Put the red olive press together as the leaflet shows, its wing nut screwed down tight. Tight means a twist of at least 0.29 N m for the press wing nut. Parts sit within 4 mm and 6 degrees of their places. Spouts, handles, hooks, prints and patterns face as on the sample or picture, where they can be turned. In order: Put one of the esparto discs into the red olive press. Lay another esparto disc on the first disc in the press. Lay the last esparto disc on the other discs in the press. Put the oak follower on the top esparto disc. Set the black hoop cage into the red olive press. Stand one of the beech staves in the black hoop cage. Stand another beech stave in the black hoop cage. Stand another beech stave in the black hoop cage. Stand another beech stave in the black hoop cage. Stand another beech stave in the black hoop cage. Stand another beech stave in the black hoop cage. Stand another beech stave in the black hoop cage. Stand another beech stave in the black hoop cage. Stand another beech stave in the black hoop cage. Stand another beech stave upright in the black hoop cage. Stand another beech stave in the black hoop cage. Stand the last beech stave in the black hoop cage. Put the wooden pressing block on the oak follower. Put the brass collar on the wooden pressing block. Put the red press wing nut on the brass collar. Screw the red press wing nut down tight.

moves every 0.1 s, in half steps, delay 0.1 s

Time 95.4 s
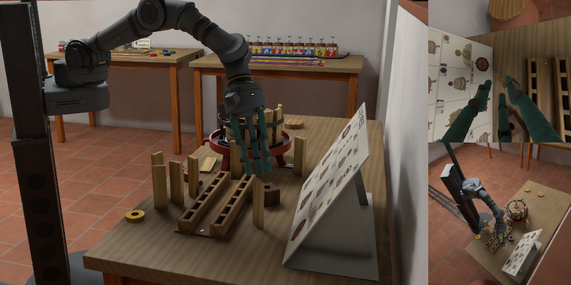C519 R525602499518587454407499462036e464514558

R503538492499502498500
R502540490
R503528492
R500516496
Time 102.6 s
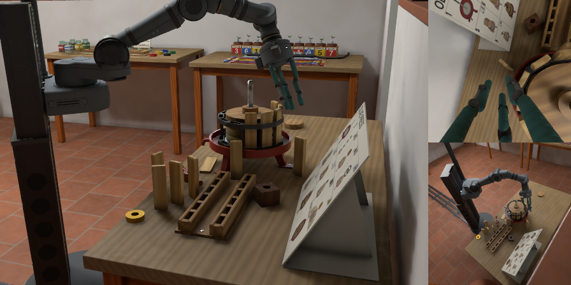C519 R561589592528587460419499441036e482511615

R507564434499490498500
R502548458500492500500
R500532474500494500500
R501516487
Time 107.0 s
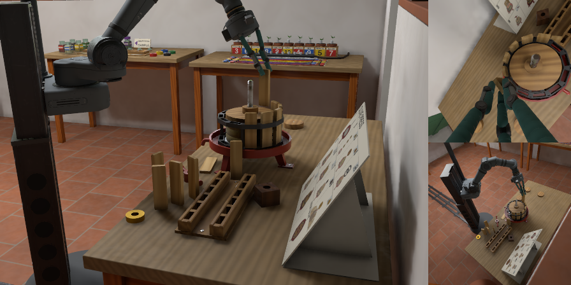C519 R540566625542587473446500416019e457489619

R500510500e501510497
R501522502498498501500
R500534500
R500544500
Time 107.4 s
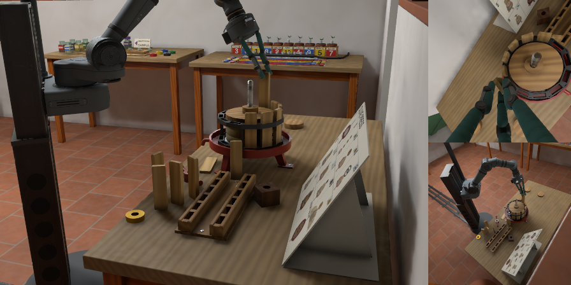C519 R540569626542587473447499415019e458490619

R500562500
R500576500
R500568500
R498550501
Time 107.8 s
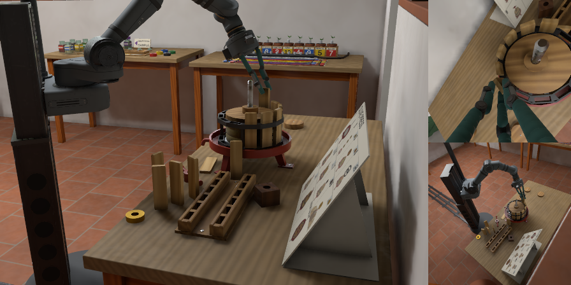C519 R540584626541587472447499416019e461495620

R499536498
R500528500
R500514500
R500504500
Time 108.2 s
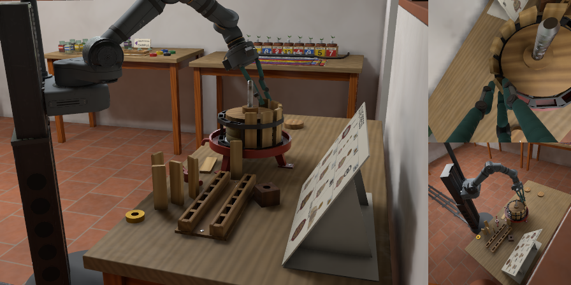C519 R540591626542587473447499415019e463498621

hold
hold
R500500500500500500510
R500500500500500500509
hold
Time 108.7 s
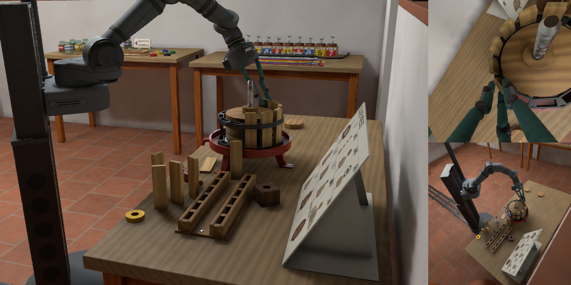C519 R540591625542587473447499415021e463498621

hold
R496488502
R492468506
R482446499504506500529
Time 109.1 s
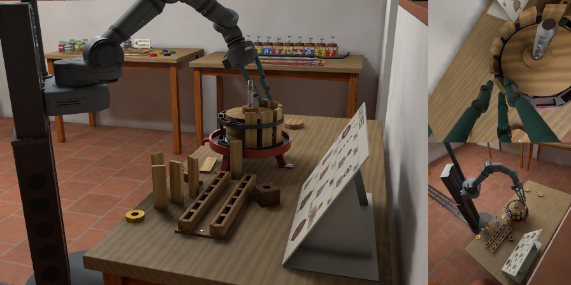C519 R540589626542587473447499415028e463498621

R470428484509518501500
R457420464516532502500
R448426443522544502500e457464449
R449436424525554503500
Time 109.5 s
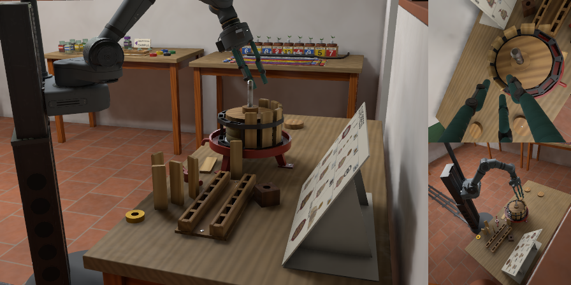C519 R532574621537589474433506426047e456489616

R454444409526558505500
R461460401524560505500
R466480397521560504500
R471506393519560505500
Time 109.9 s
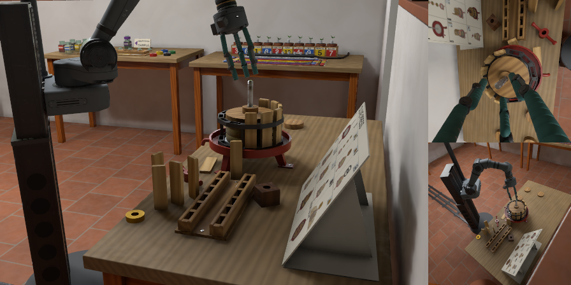C519 R523563601524594478408515464057e448484603

R477536397518560506500
R485562407513556505500
R488576414511552506500
R488584425509550507500
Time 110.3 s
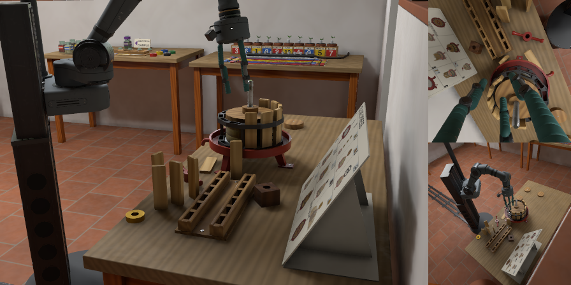C519 R518572579511598482401513509057e450486592

R489592437509548505500
R491594456506542504500e532546467
R491586478503532503500e526542479
R495568493501520502500e522534491
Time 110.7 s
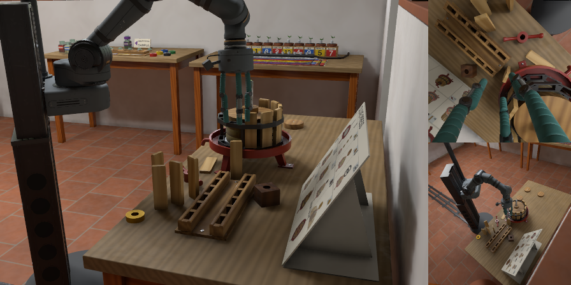C519 R515593567501599486410507543057e459495583

R498546501500512500500
R498526501500506500500
R498510501500502500500
R500500500
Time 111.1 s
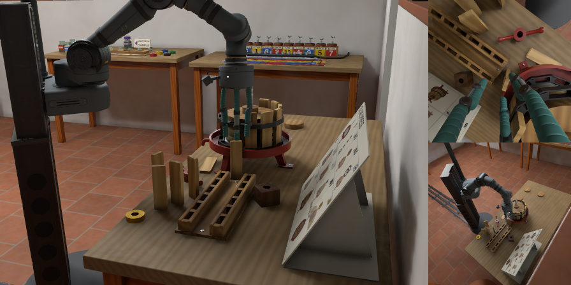C519 R514602567499599486414506550057e463501582

hold
hold
R499520498
R501538497
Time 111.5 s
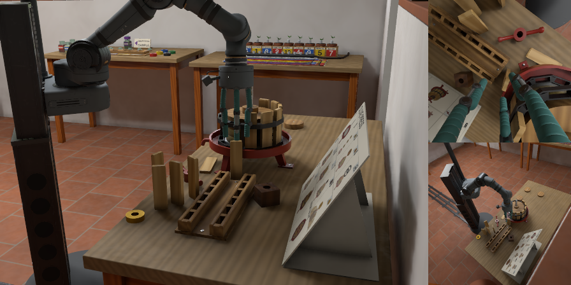C519 R515602566499599486414506550057e463501582

R501540497
R501530497
R499516498
hold
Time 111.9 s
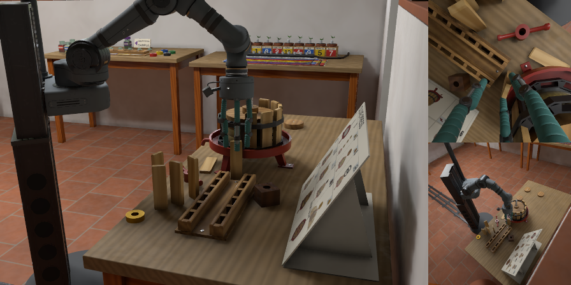C519 R515610566499599486414506550057e465505581

hold
R500500500500500500474
hold
hold
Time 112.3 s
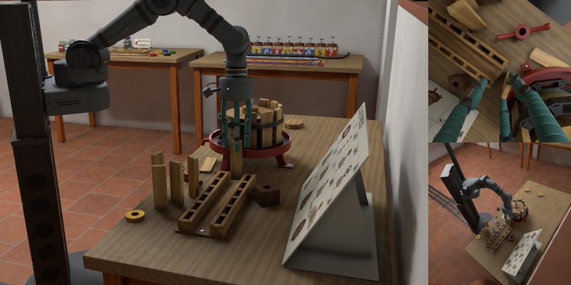C519 R515610566499599486414506550054e465505581

hold
hold
hold
hold
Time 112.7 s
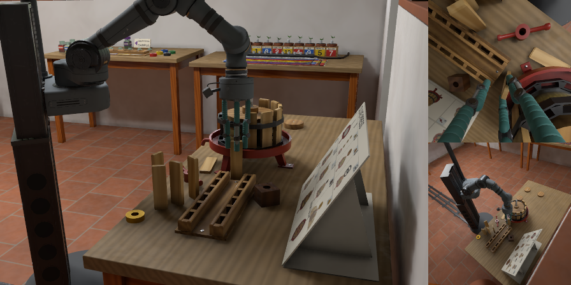C519 R515610566499599486414506550042e465505581

hold
hold
hold
R500472500
R500442500
